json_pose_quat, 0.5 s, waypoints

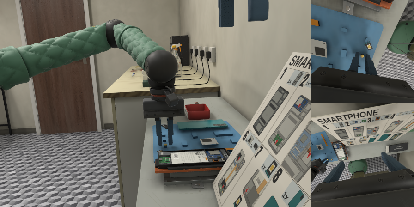R 772 -298 1176, 0 0 -100, 0 -100 0, 110. L 684 62 876, 0 0 -100, -100 2 0, 18. Camera 643 -676 1147, 3 98 -22, 100 -4 -6
{"right": {"position": [0.772, -0.298, 1.176], "rotation": [0.000, 1.000, 0.000, -0.001], "gripper": 0.110}, "left": {"position": [0.684, 0.062, 0.876], "rotation": [0.002, 0.702, -0.713, 0.000], "gripper": 0.018}}

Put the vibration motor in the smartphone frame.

{"right": {"position": [0.772, -0.299, 1.176], "rotation": [0.001, 1.000, 0.000, 0.000]}, "left": {"position": [0.684, 0.063, 0.875], "gripper": 0.015}}
